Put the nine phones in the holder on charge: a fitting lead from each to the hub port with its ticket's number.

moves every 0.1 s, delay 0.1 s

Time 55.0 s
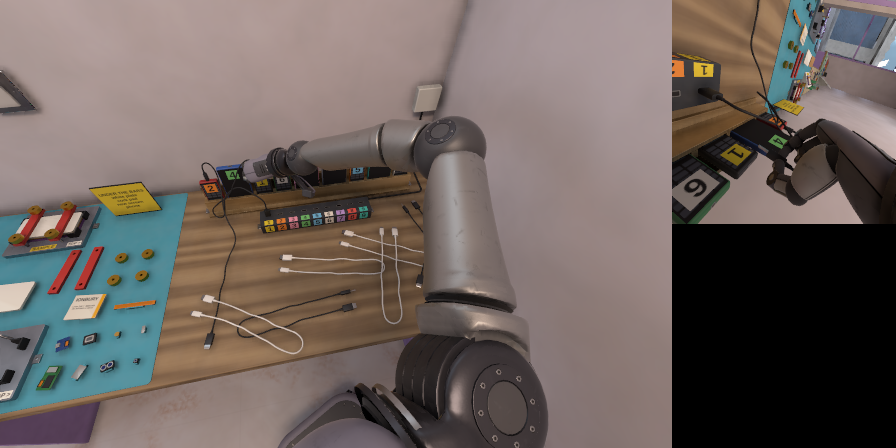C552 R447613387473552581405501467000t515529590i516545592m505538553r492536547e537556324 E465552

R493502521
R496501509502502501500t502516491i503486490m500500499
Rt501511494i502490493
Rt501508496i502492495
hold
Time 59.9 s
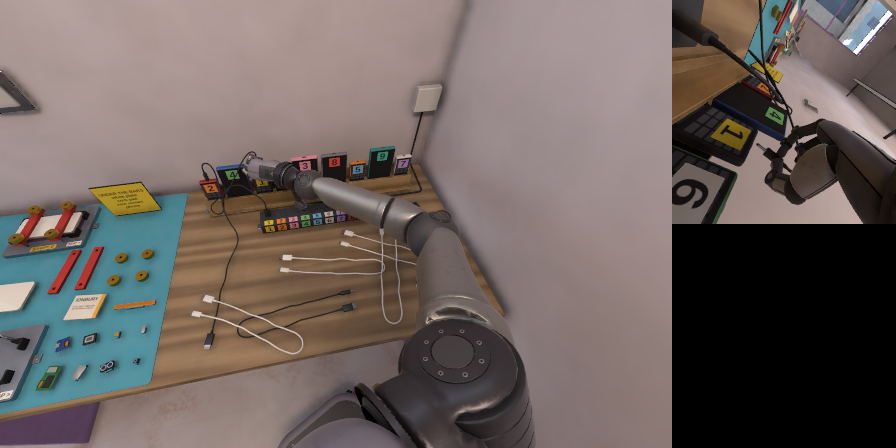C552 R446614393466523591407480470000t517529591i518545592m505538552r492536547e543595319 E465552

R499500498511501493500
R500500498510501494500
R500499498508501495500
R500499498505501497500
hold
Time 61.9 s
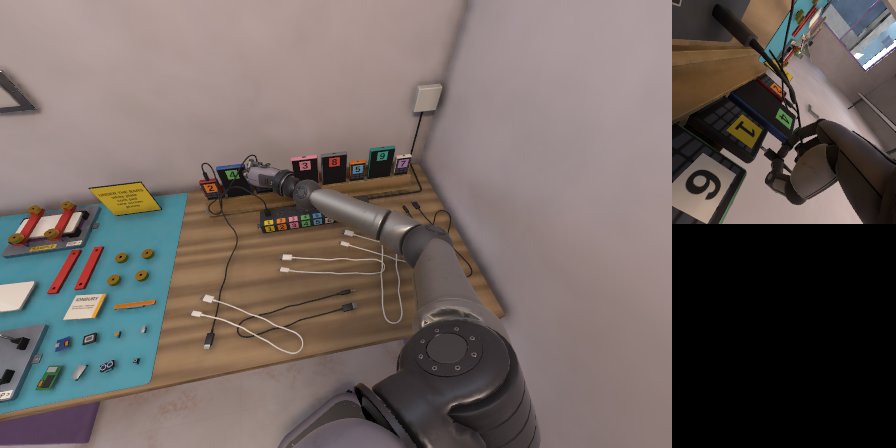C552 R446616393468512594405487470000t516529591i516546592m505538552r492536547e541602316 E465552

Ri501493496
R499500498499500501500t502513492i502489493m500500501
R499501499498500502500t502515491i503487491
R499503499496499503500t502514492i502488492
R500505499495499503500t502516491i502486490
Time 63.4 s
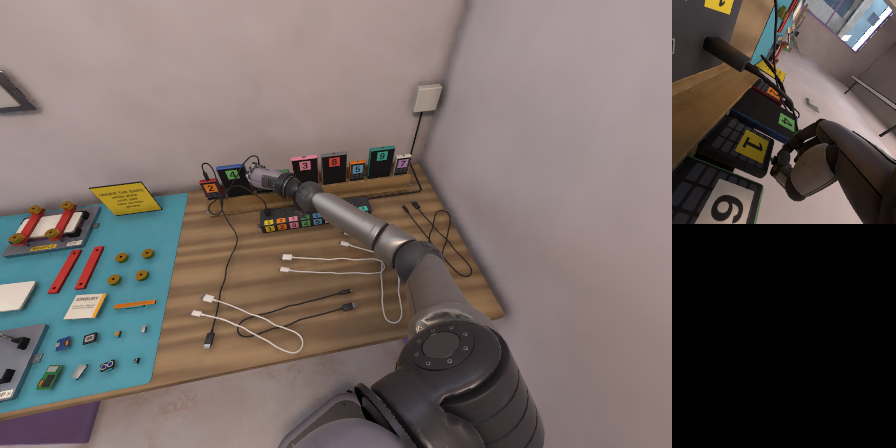C552 R446621393466523591408473472000t519547578i516540590m505538553r492536547e539610312 E464552

Rt500505503i505481483
hold
R504498498t499502504i504483486m500500499
R502497495t499500505i504484487
R502496492t498499504i503486488m500500501r500500501
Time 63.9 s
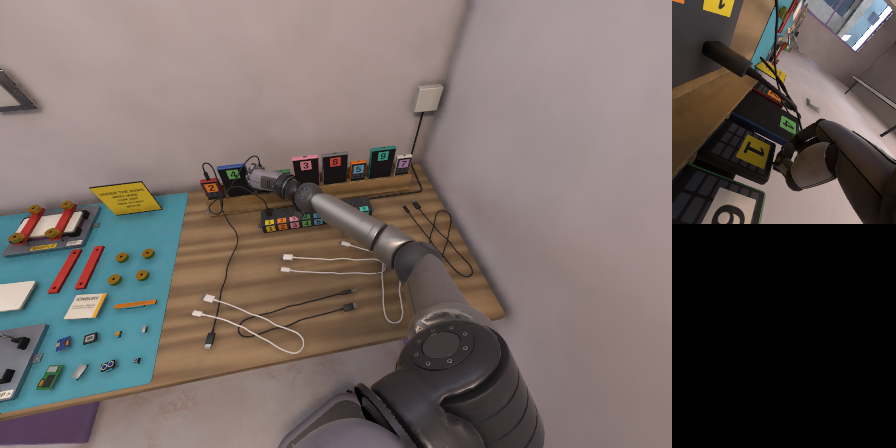C552 R446621392466524591408473472000t518548580i516541592m505538553r492536547e539610312 E465552

R502495491t497491507i501495494m500499504r500499503
R501494492499499499500t497481510i499508499m500499508r500498506
R499493494497499495500t497478511i499514501m500500506r500499505
R500493496496499492500t497480510i498513501m500500505r500499505
R504494499495499489500i498507500m500500503r500499504
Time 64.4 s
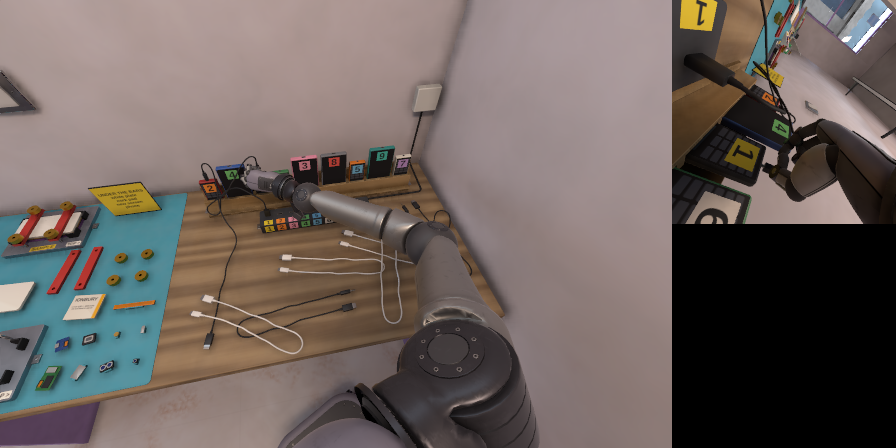C552 R445619389466526590407476472000t515532588i516550592m506537560r492535552e543601316 E465552

R504495498494499488500
R503493498494499488500
R502494497494499489500
R503494498494499489500
R502494497494499489500
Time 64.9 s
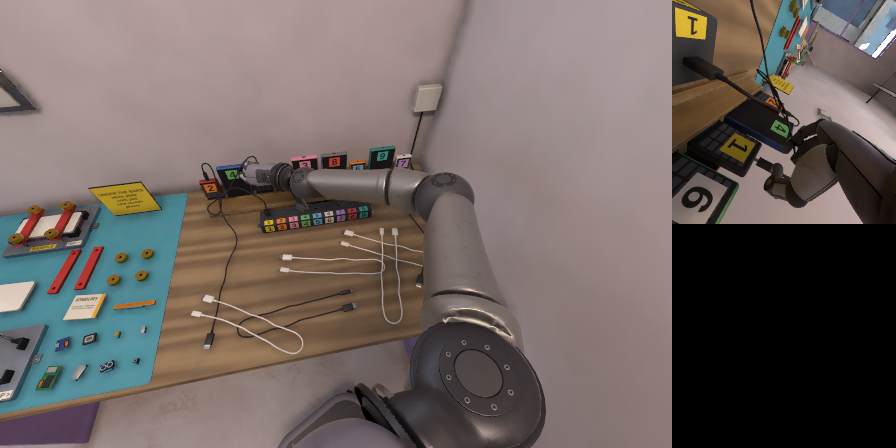C552 R446617389470540587405490472009t514525590i514555592m506537562r492534556e543574324 E465552

R502493497494498488500
R502493498495499490500
hold
hold
hold
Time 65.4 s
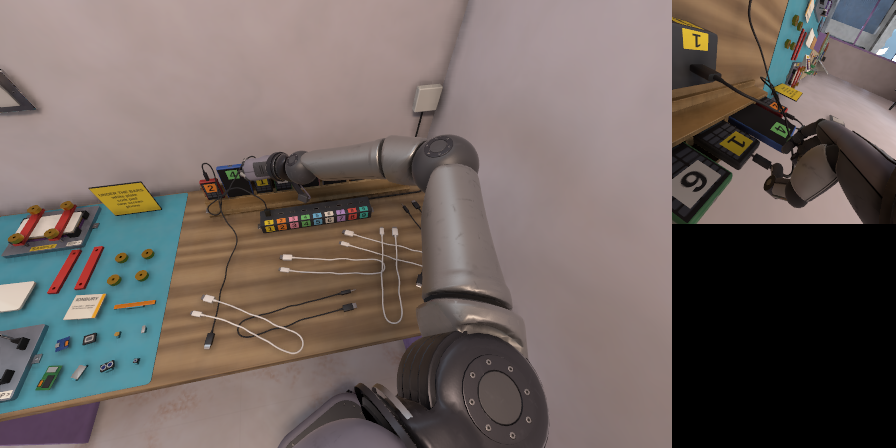C552 R447615388474549584404500471009t514525590i514555592m506537562r492534556e538561325 E465552

R500499499
hold
R499499500499499499500i500499499
R497498504497497498500
R496497508494495498500i500499500
R495497510493495497500t500501500
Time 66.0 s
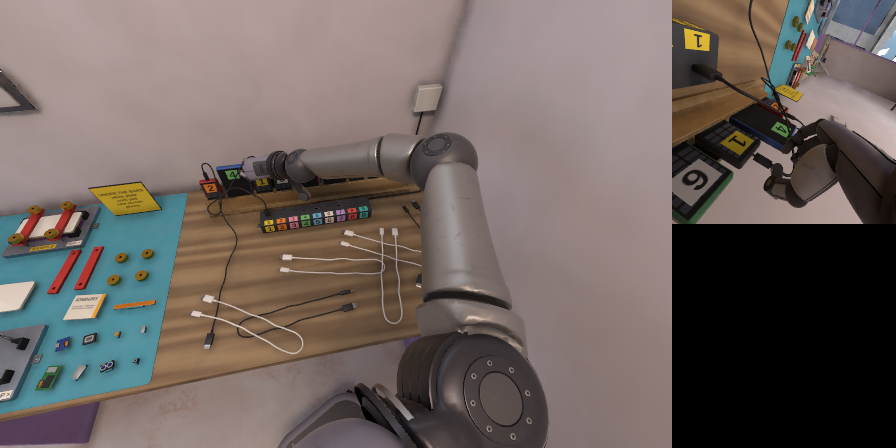C552 R447615389473551582405500469009t514524590i515554591m506537562r492534556e536560325 E465552

R495498510492495497500
R495499510492494497500
R497499508493495498500
R498499505
R499499502499499499500
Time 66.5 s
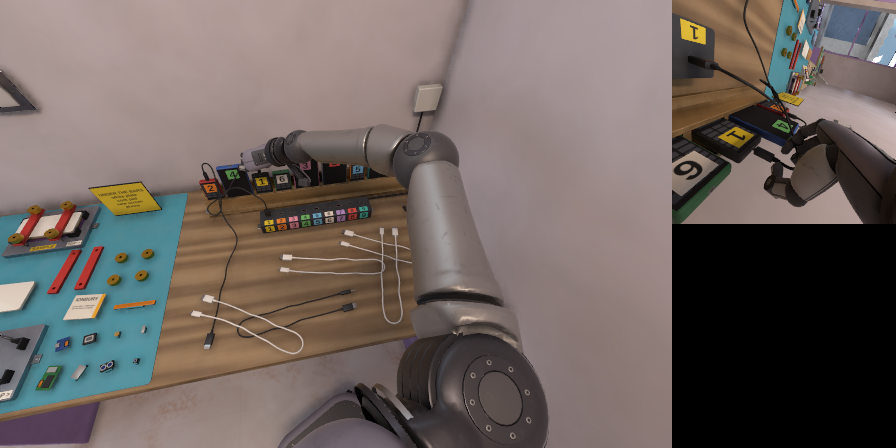C552 R445615394469561573408500461008t515525590i515554592m506537562r492534556e530560325 E465552

hold
Rt500504500i501495500
hold
Ri501495500
Rt500502500i500495500
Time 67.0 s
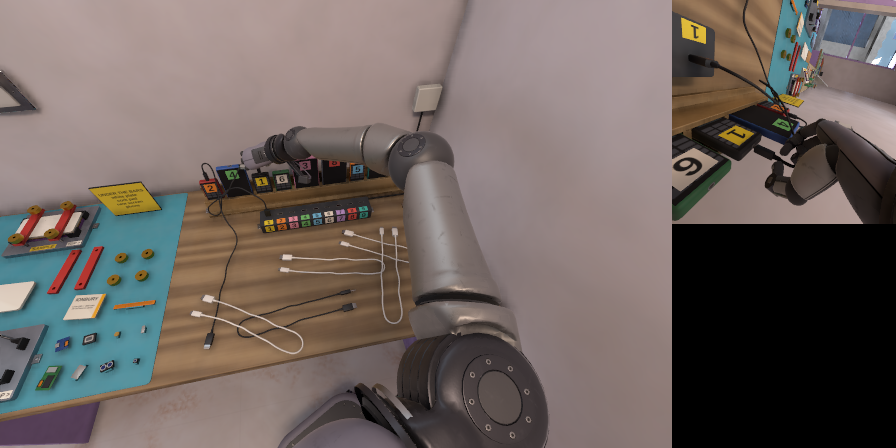C552 R445615394469561573408500461003t515528590i515550592m506537562r492534556e530560325 E465552

R500498499t500502500i500495500
Rt500503500i500495500
Rt500504500i501495499
Rt500501499i500498499
Rt501506497i501494496m500500499r500500498
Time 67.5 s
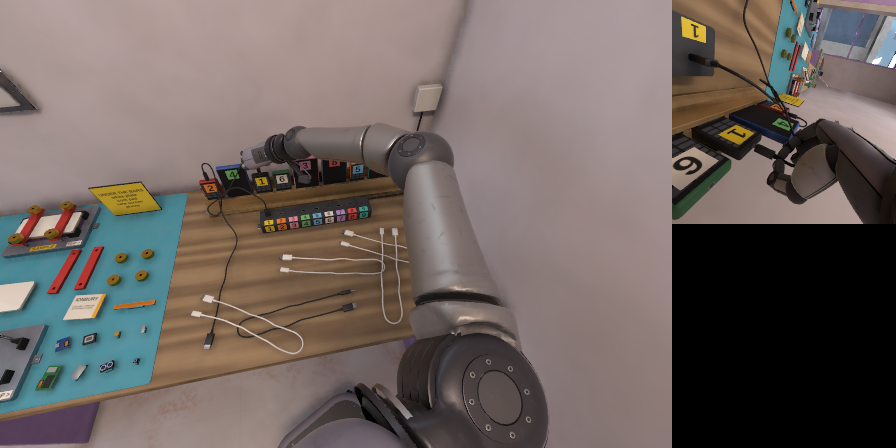C552 R445615394469561573408500461000t514530591i516544593m506537562r492534556e530560325 E465552

Rt501510495i502490494m500500497
R500500498t501511494i502489493r500500497
R499502498m500500497
R499504498t501511494i502489493m500500497r500500498
R500506498t501512494i502489492r500500498
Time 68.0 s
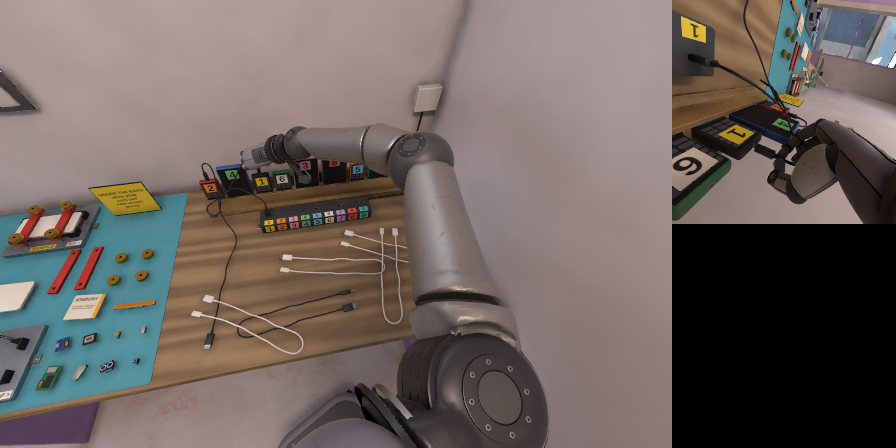C552 R445615394469561573408500461000t515531590i517543592m506537559r492534552e529560325 E465552

R500507499t502513493i502488491m500500497r500500498
R501509499t502514493i502487491r500500498
R501510500m500500498r500500498
R501512500t503513494m500500498r500501498
R501513500m500500498r500501498
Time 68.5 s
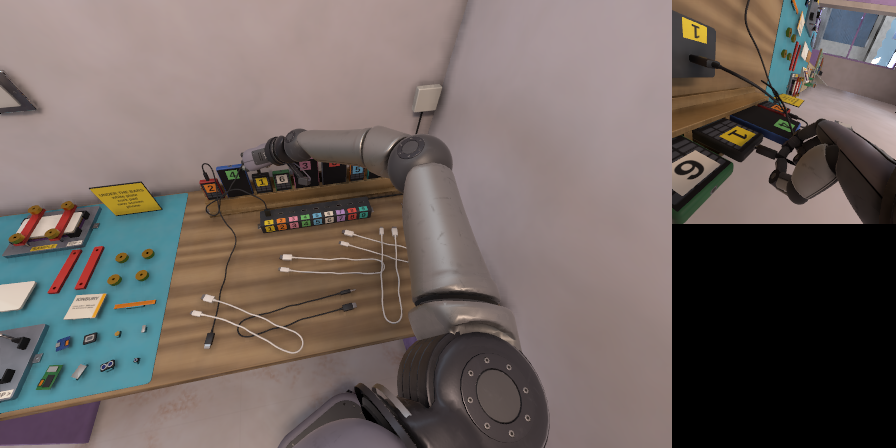C552 R445616394469561573408500461000t514532589i517543591m506537555r492534549e529562326 E465552

R501513499m500501498
R501514499
Rr500501499
hold
hold
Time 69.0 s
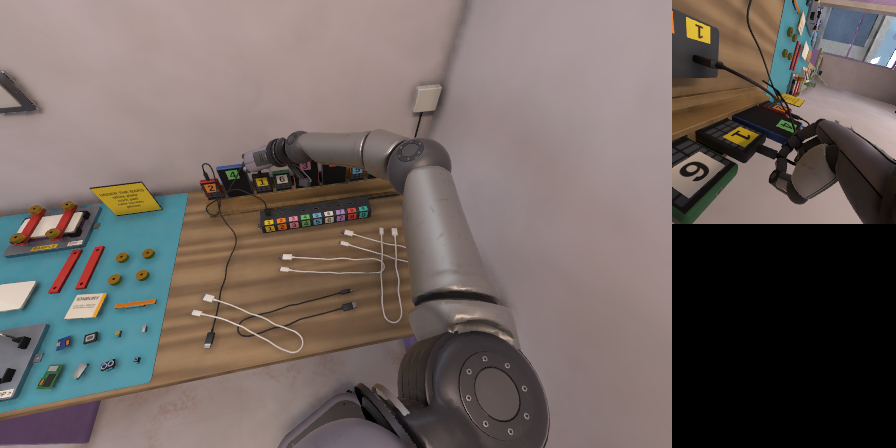C552 R445617395469560573408499461000t514532589i517543591m506538553r492535547e529563327 E465552

R500507499
R500501499t502511495i502489493r500501500
R499499499t502510495
R499498499t502510496i502490494
Rt502506498i501494496m500500502r500499502
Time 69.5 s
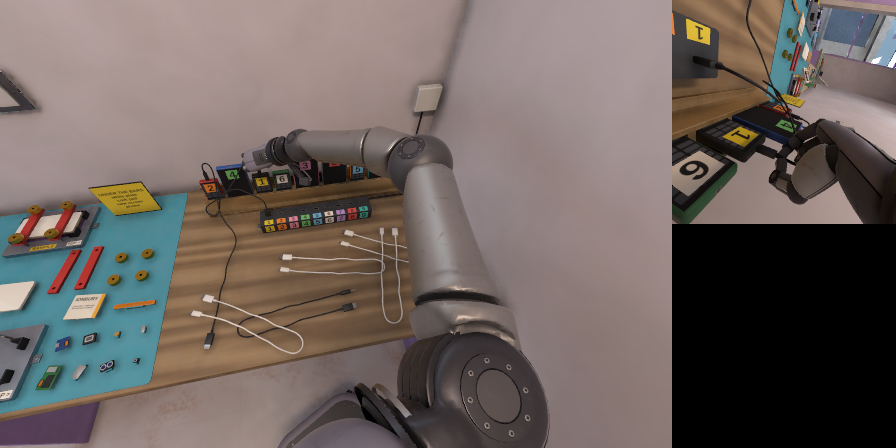C552 R445616394469562573408500461000t514532589i516543591m506538553r492537547e530561325 E465552

Rt501498500i500504499m500499503r500498505
Rt501493501i499510500m500499508r500499506
Rt501493501i499510500m500499505r500499505
Rt500494501m499500506r500499504
Rt500498501
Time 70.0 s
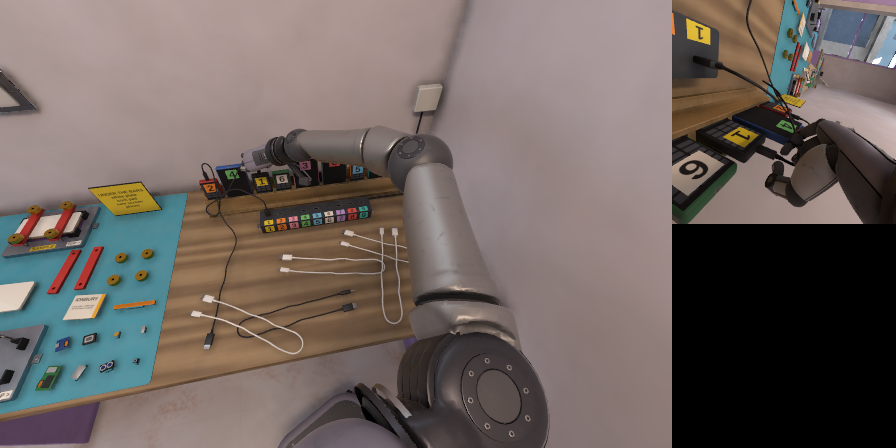C552 R445616394469561573408500461007t515525590i515553591m505536560r492534554e530561325 E465552

Ri499502501m500500502
R500499497
R501497493i499502501
R504495487
R508491480i500501500
R511488473499501500500t500499500
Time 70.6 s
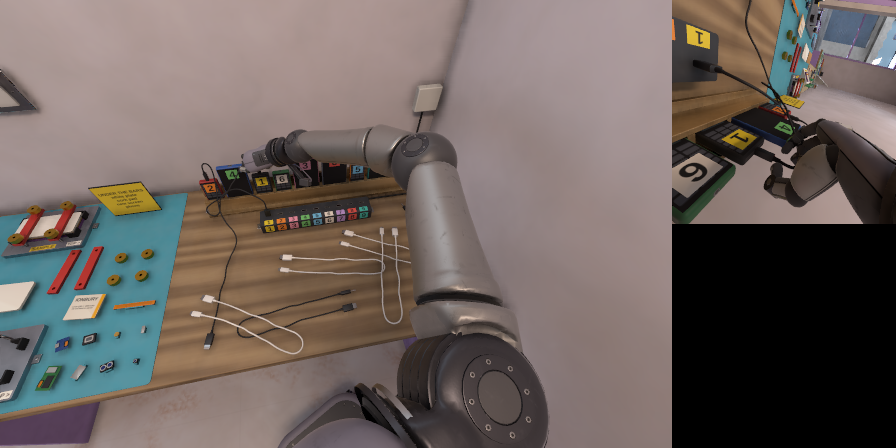C552 R446616391469561573408500461008t515525591i514555592m505536562r492534555e533558325 E465552

R511487466497502501500
R507489460493505502500
R499495453482513504500
R492501448471522506500
R486508447464530506500
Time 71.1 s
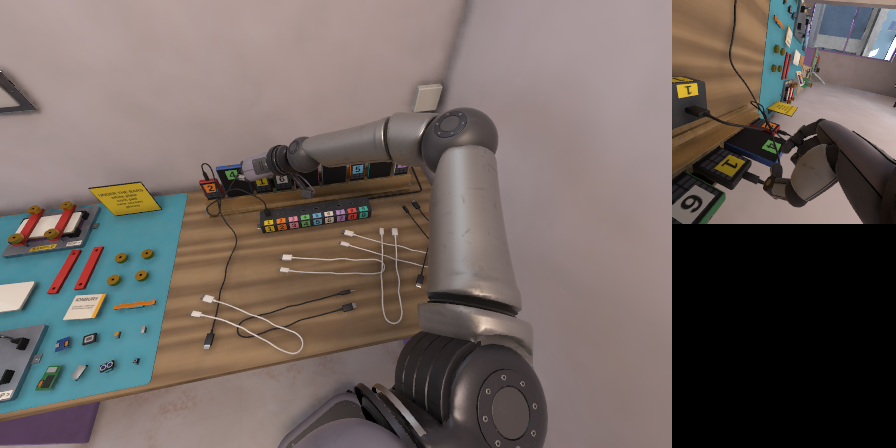C552 R448612375473570567405492470009t515524591i515555592m505536562r492534555e537544321 E465552

R483512449462534506500e465466487
R482514451462538505500e460473487
R481515452463540505500e459479486
R480516451466542505500e459484487
R480517448470544506500e462492489
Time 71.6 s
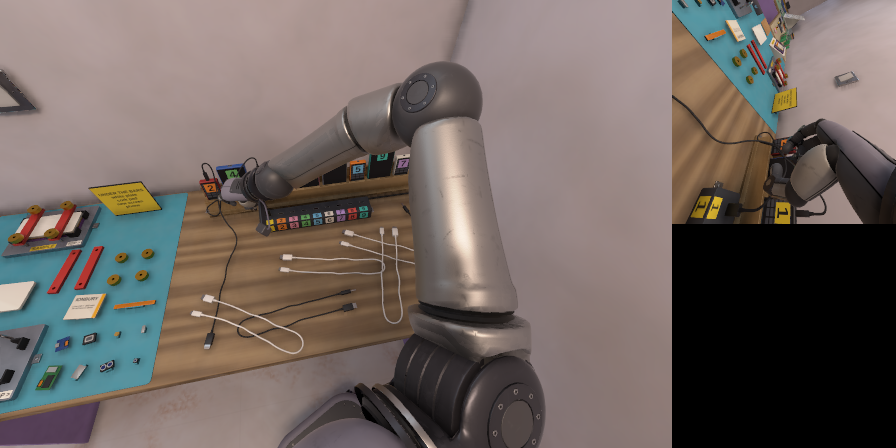C552 R442618352492596527407483532009t515524591i515555592m505536562r492534555e520532315 E465552

R480518446474546507500
R481519444478547509500
R482519443484547512500
R483519442489546515500
R485520444493544518500
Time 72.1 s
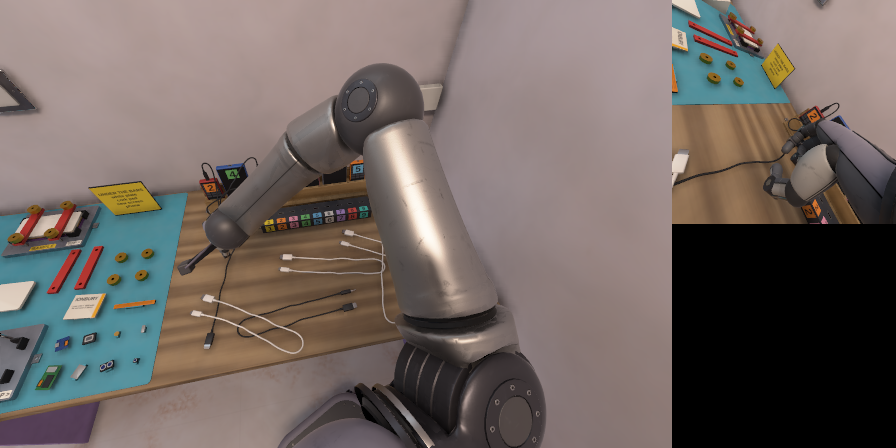C552 R434626330488599499447494585009t515524591i515555592m505536562r492534555e509535314 E465552

R486522447496542521500
R488526452498538523500
R490529458500533523500
R493531469500522517500
R495529480500511510500
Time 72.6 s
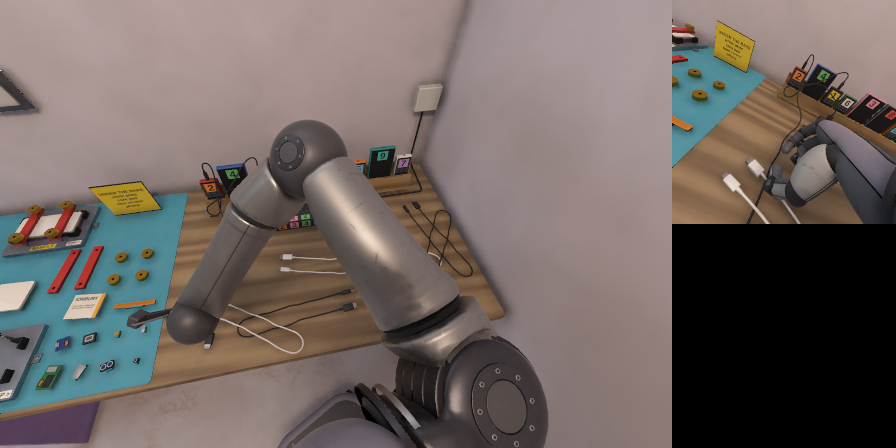C552 R427638306457590510512494599009t515524591i515555592m505536562r492534555e486553310 E465552

R498520491
R500510497
hold
R500500499
hold
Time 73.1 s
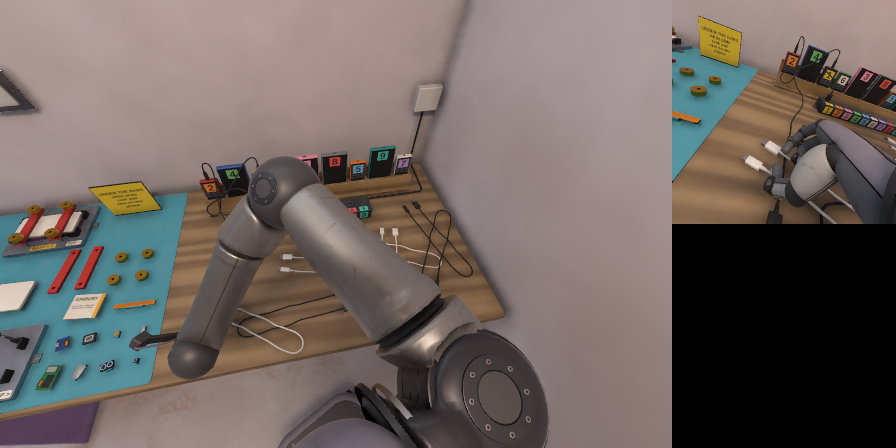C552 R426644303453587513518495598009t515524591i515555592m505536562r492534555e483558308 E465552

hold
hold
R500500500
R501500501
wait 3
R492506501
R485513502
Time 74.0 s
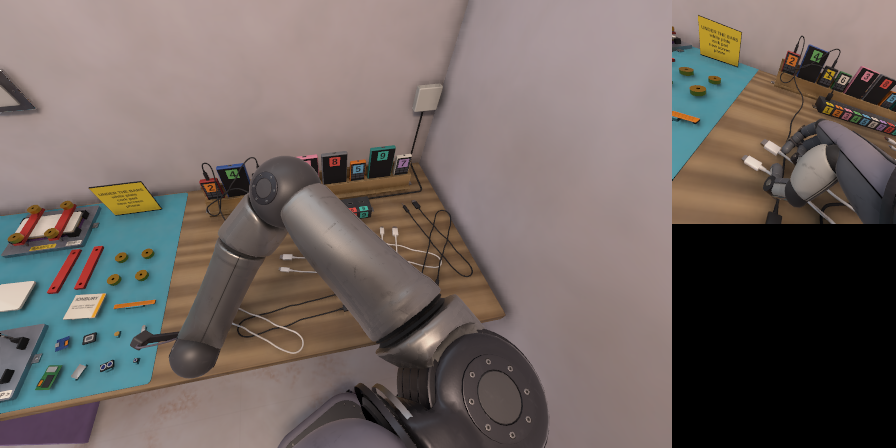C552 R425645303453587513518495598009t515524591i515555592m505536562r492534555e483558308 E465552

R483518503
R486518502501500500500
R492515501
R496511500
R499507499
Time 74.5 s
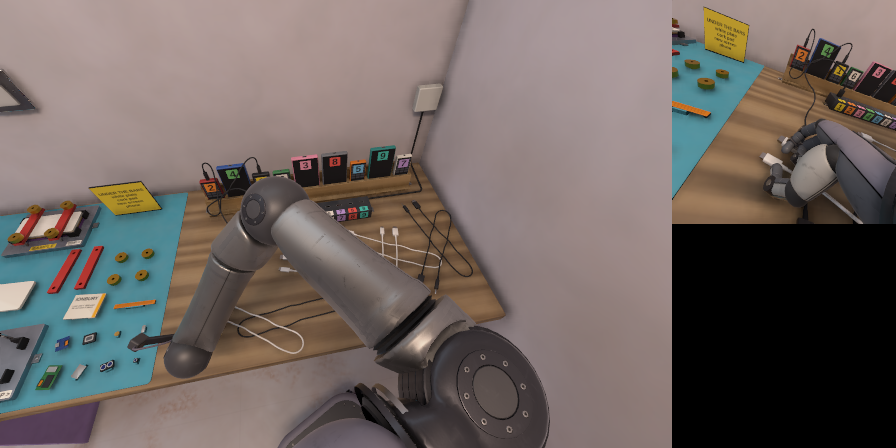C552 R420652305453587513518494598009t515524591i515555592m505536562r492534555e480564306 E465552

R500505499
hold
hold
hold
Rt500505500i500495500
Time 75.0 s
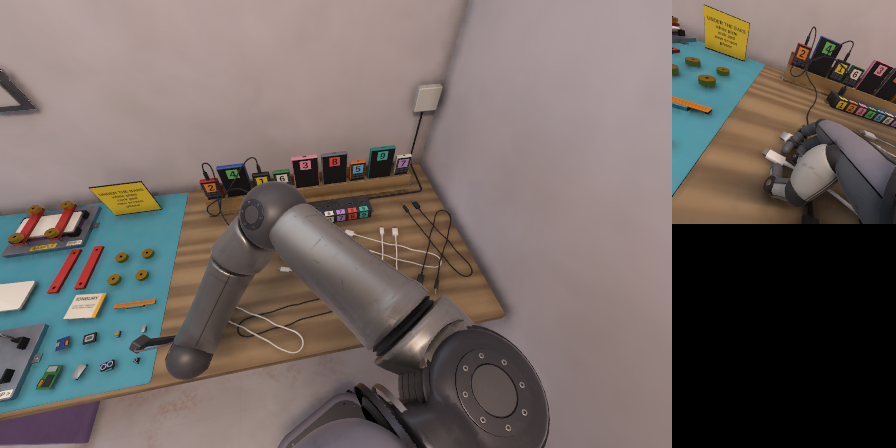C552 R420654304453587514518494598009t515524591i515555592m505536562r492534555e479565306 E465552

hold
Ri501495500
Ri501495500
Rt499497500i500499500
Rt500503497i501495497m500500499r500500499
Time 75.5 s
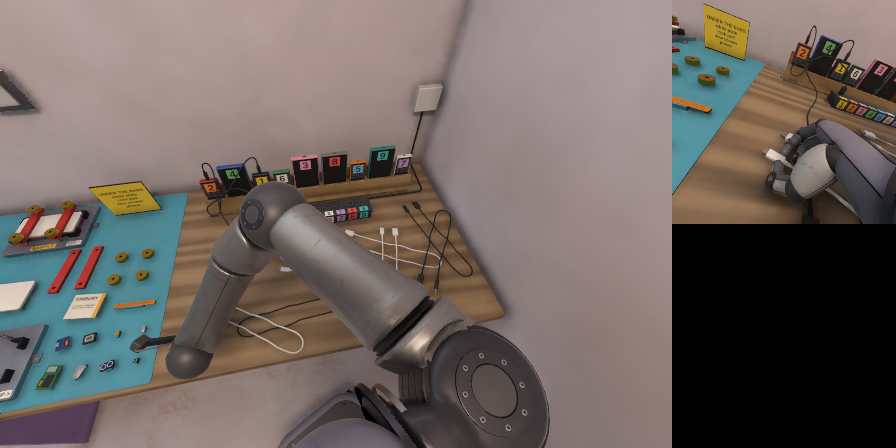C552 R420654305453587513518494598002t515528591i515549592m505536562r492534555e479565306 E465552

Rt501509494i502490493m500500497r500500497
Rt502514492i503486491
R500497499t501509495i502490494m500500497r500500498
R500493499t500504498i500495497m500500497r500500498
R500487500i501495497r500500498
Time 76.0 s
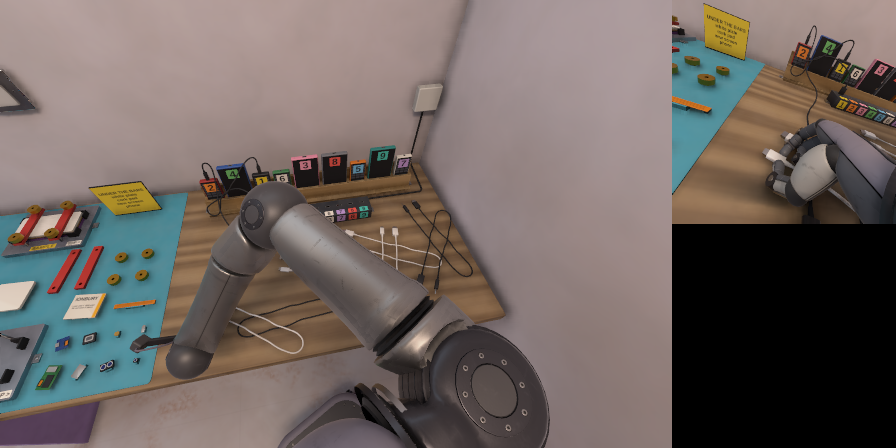C552 R420653304453587513518494598002t515528590i515548591m505537558r492534552e479565306 E465552

R500481499m500500497r500500498
R501481499t500507497i501493497r500500498
hold
Rm500500498r500501498
hold
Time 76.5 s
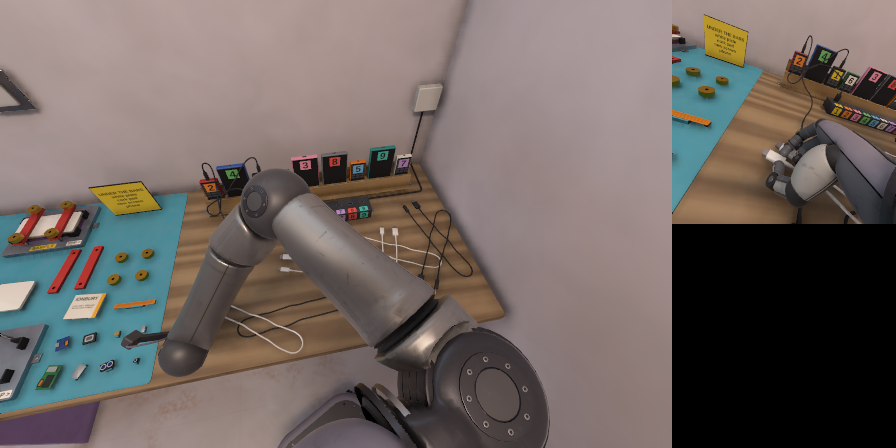C552 R420647304453587513518494598002t515528590i515547591m506537555r492534549e481561307 E465552

hold
R500488509501499499500t501507497m500501499r500501499
R501476521502496497500
R502468539505489493500
R504468554508483489500
R505470565512478487500
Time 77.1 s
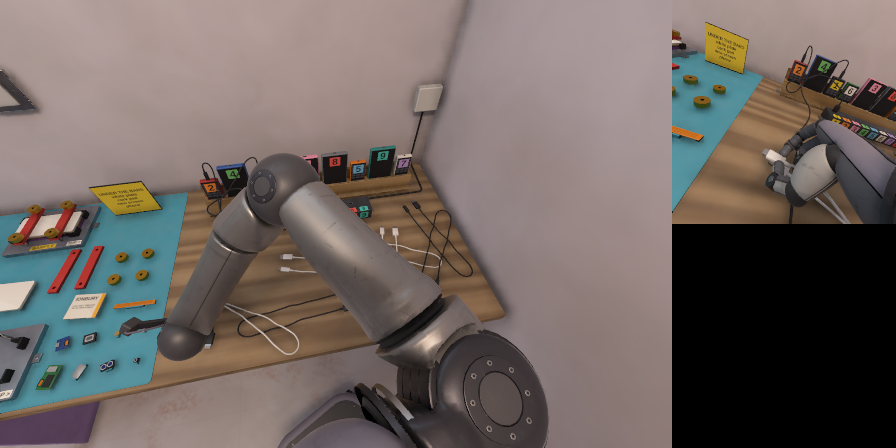C552 R421640313457589513510490599002t515528590i515547591m506538553r492536548e487551310 E465552

R505472569514476486500e531475512
R505473568516474485500t501509496i502492495r500501499
R506473567518473484500t501511495i502490494
R506472564521471483500t501512494i502489493
R506471561524470483500t502514493i502487492
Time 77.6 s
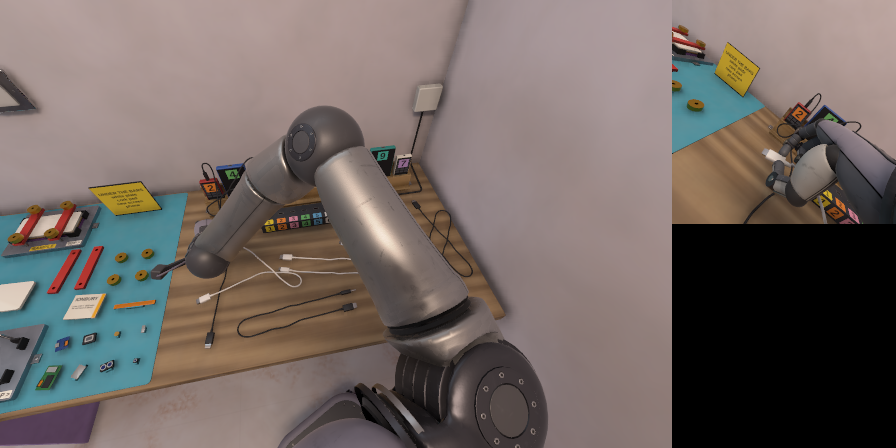C552 R423628344471594520468471590002t515528590i517547592m506538553r492536547e499541313 E465552

R507469558528469481500t502515492i501486490
R507467554531468479500t503516491i503485490
R507466549533467477500i503485490
R507468543535468476500
R506470538536469475500
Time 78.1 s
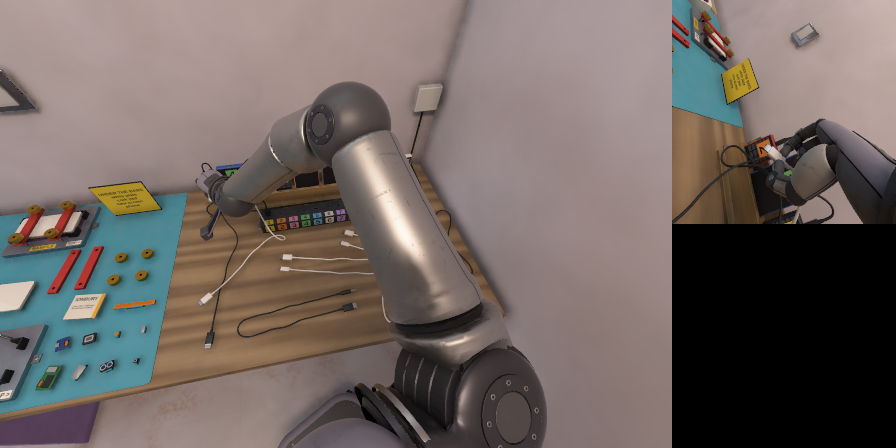C552 R426614369483585550421458545001t515529590i516547591m506538553r492537547e504537313 E465552

R506474534537470474500
R505480531536471475500
R504487528533474476500
R502497525524482482500
R501505522515489489500
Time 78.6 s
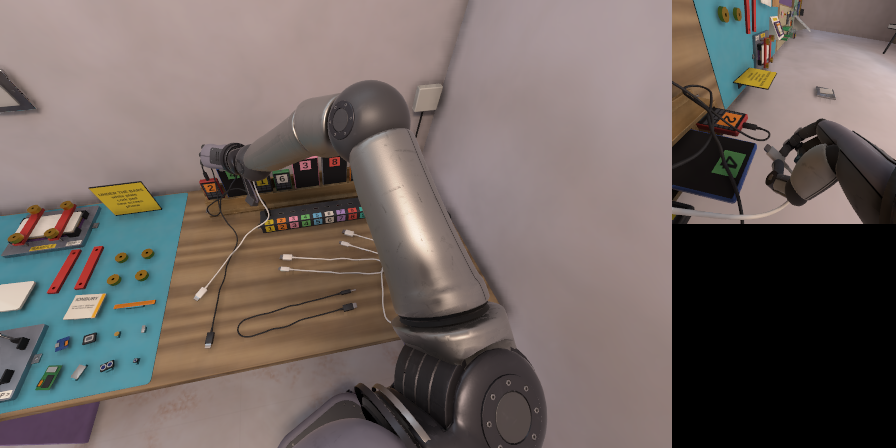C552 R429604384482559579402480492001t515529590i516547591m506538553r492537547e509539316 E465552

R499506514507495495500
Rt501514492i502487492
R500500500t501510495i501491495
Rt501507497i501494497m500500499
R500499498
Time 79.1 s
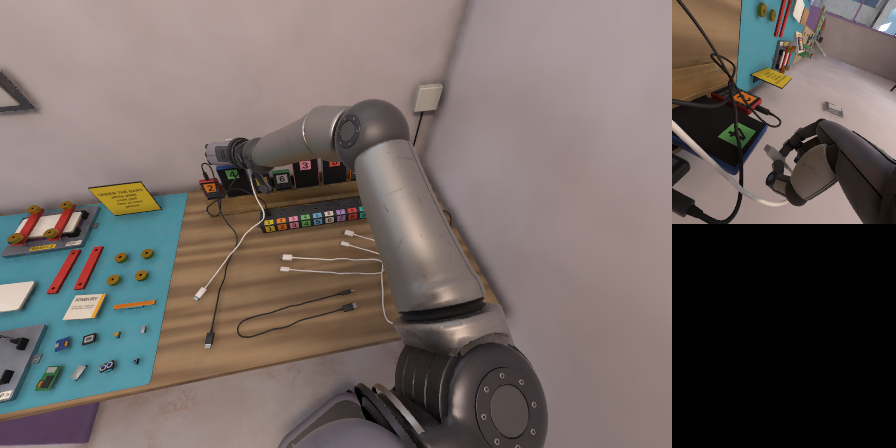C552 R429606391479549584402492480001t515529590i515547591m506538553r492537547e510546319 E465552

hold
hold
hold
hold
hold
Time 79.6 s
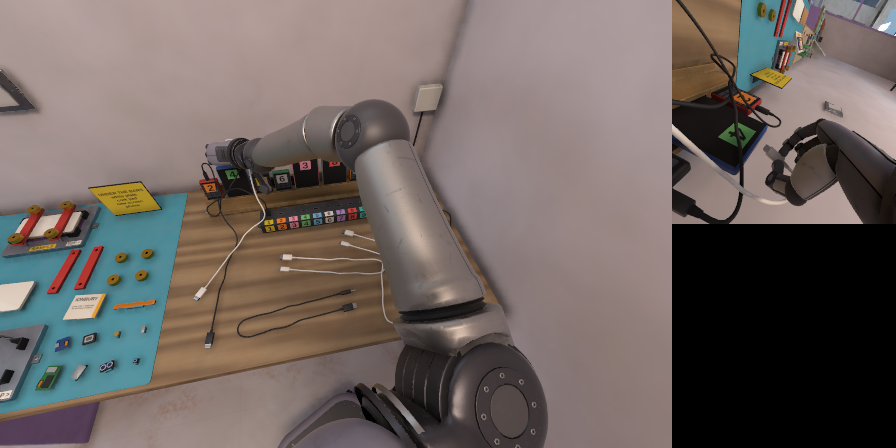C552 R429606391479550584402492481001t516528590i516547592m506538552r492537547e510546319 E465552

R499500498506500500500e496499498
R499501497511501500500
R500502497515502501500
R500501497516502501500
R500501498515502501500
R500501498513502500500
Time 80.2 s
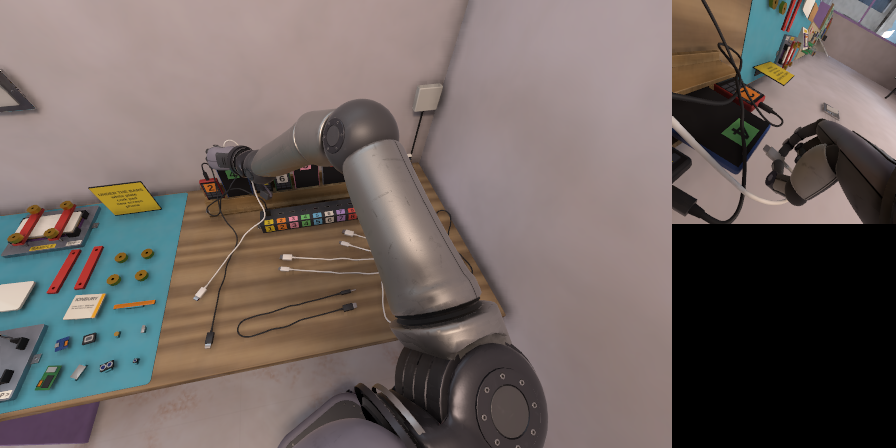C552 R429606390480534592402494481001t516528590i516547592m506538552r492537547e505545317 E465552

R500501498512502500500
R500501497510501500500
hold
R500500498503500500500
hold
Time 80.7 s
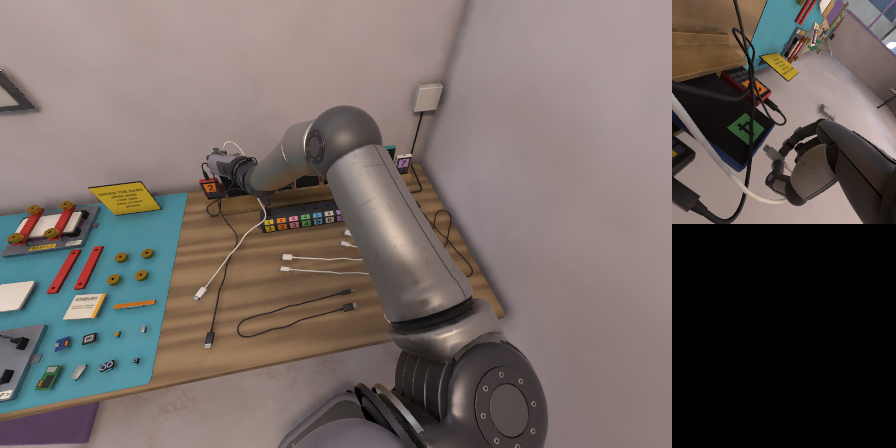C552 R429606390482520596402497482001t516528590i516547592m506538552r492537547e502546316 E465552

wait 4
R499498498
hold
hold
R500499498
hold
hold
hold
R500500499501500501500
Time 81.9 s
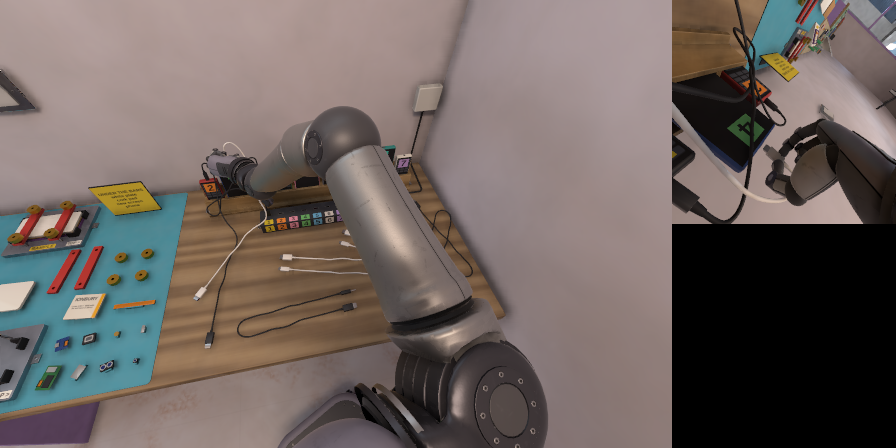C552 R429606390482520596402497482001t516528590i516547592m506538552r492537547e501546316 E465552

R500502499
R500504498
R500505498
R500505498499500500500
R500505499t501508496i500492495m500500501
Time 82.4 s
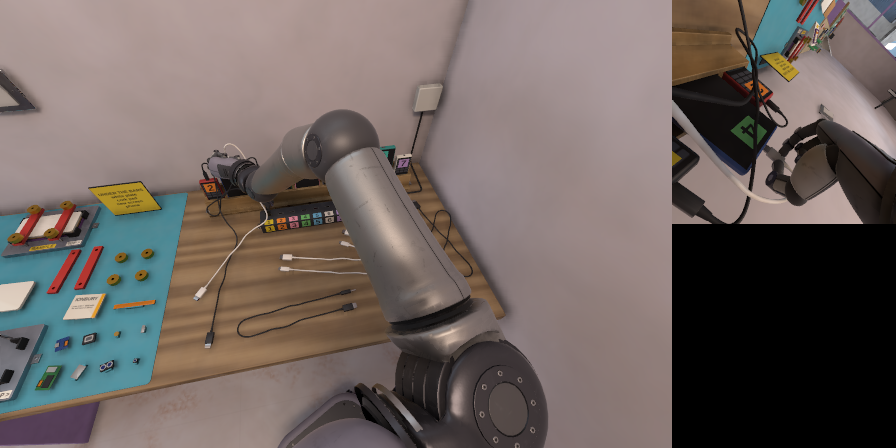C552 R429608390482519597402496482001t515529590i516547592m506538552r492537547e501547317 E465552

Rt502509495i501491494
Rt502511494i502490494
Rt503513493i503488492
Rt503514492i502487491
Rt503516491i502485490
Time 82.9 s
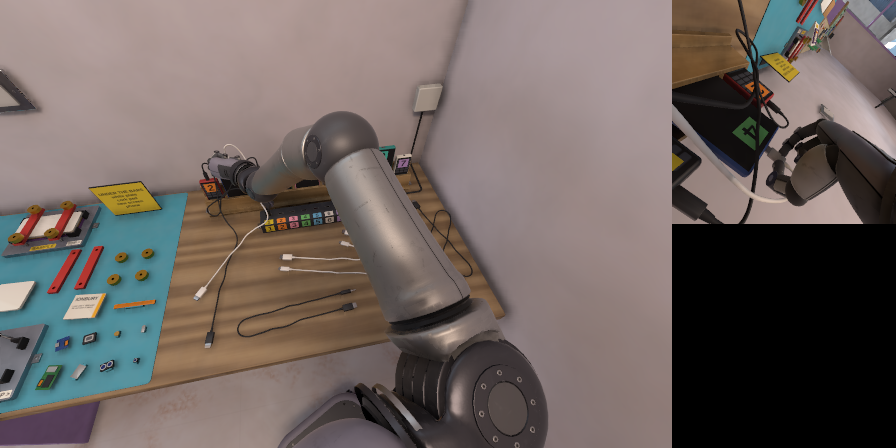C552 R429608390482519596402496482001t515529590i516547591m506538553r492537547e501548317 E465552

R500504498499499501500i503486491
R500505498498499502500
R500505499498500502500
hold
hold
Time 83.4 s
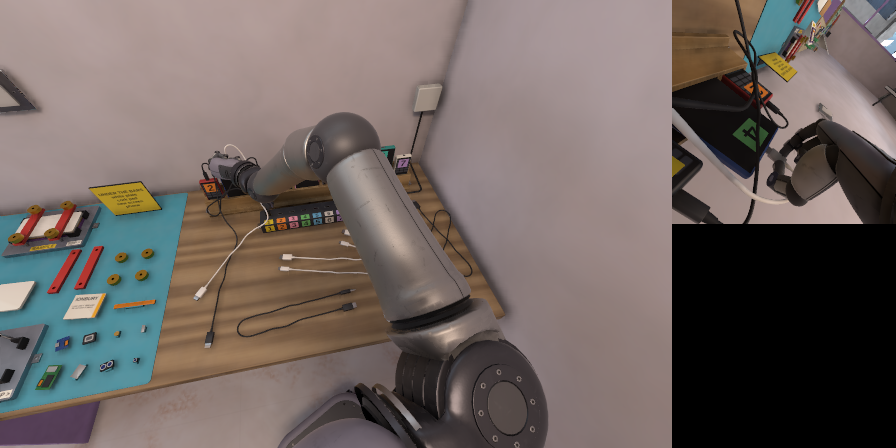C552 R429608390481520596402493482001t514529590i516547591m506538553r492537547e501549318 E465552

hold
hold
hold
R500506499499500501500
R500507499498500502500
R500508499497500503500t504516490i503485490
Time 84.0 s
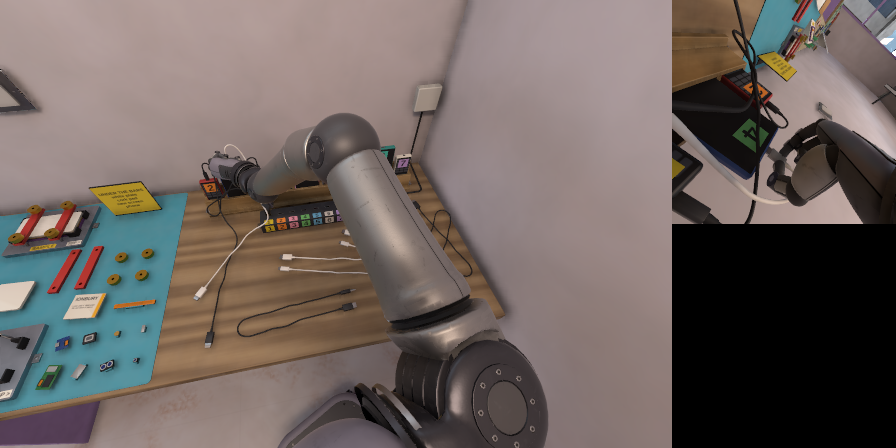C552 R429609390481520596402491482001t514529590i516547592m506538553r492537547e502549318 E465552

R500508500497500503500
R500508500
R500508499498500501500
hold
hold
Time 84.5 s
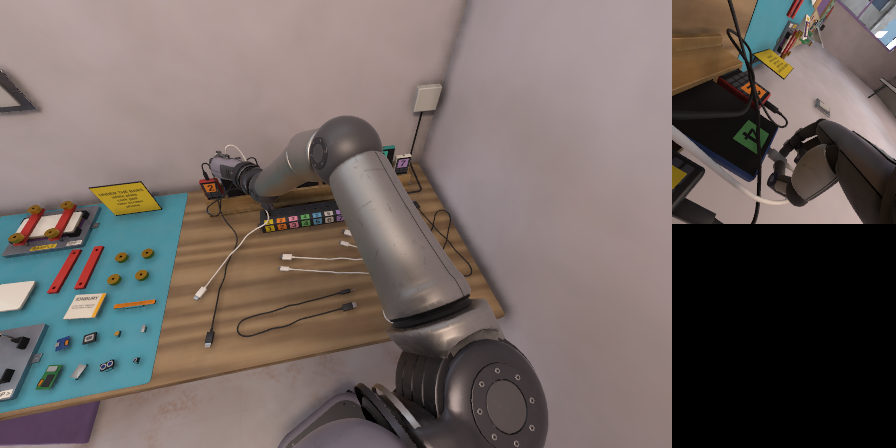C552 R429609391480522596402487483001t514529590i516547592m506538553r492537547e502550319 E465552

hold
R499509499498499501500t505517490i503484489
R499510499498499502500
R499511499497500503500
R499512499
R499511499498500501500
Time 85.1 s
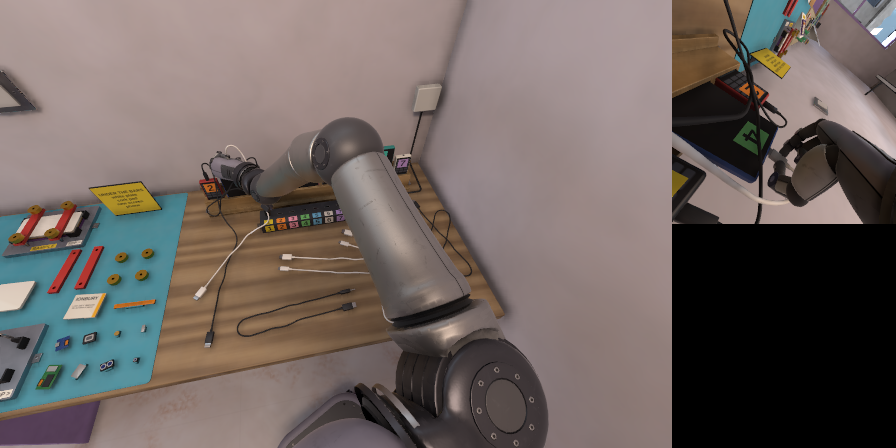C552 R429610391479523595403483483001t513529590i516547592m506538553r492537547e502551320 E465552

Rt506518489
hold
hold
R499509499t507519488i504483488
R498510498t507520487i504482487
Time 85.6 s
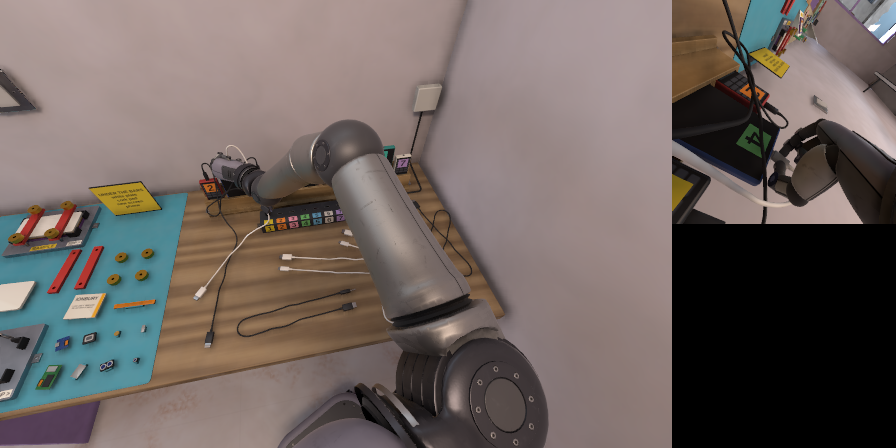C552 R429610391479523595403482483001t513529590i516547592m506538553r492537547e503552320 E465552

R498511498
R498512498
hold
hold
R499508499t504521486i505480485
